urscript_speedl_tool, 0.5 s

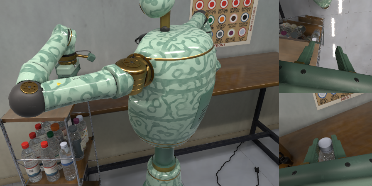R 438 576 1494, 9 25 97, 100 -1 -9, 30. L -263 410 784, 0 100 -1, -6 -1 -100, 50. Base. Camera 1839, -1 47 88, 100 3 0

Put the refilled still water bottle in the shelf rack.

speedl(in_tool([-0.020, -0.135, -0.174, 0.68, 0.00, -0.18]), a=5) # right
rq_move(208) # right
speedl(in_tool([0.000, 0.000, 0.000, 0.00, 0.00, 0.00]), a=5) # left
rq_move(139) # left
set_base([0.000, 0.000, 0.000])
